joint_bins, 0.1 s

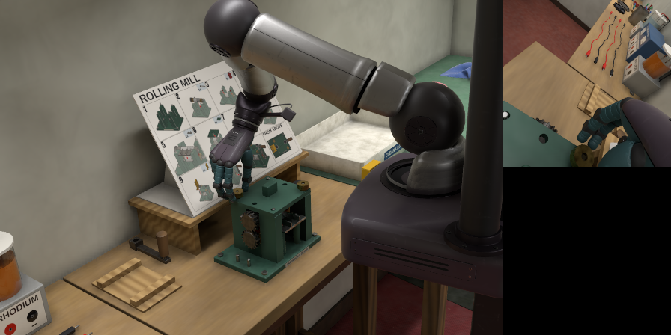R joints -8 67 -53 91 -98 -88 27, 501 -110 157, 0 0 -100, 19 98 0, 34, tips 15 22 125, 24 71 126, 6 72 125, -10 40 66, -21 39 60. Torso joints 860. Camera -195 950 798, 48 -77 -42, -86 -50 -6

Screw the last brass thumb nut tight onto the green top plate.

128 128 128 128 128 128 128 85 128 131 128 128 126 128 128 126 128 128 128 128 128 128 128 128
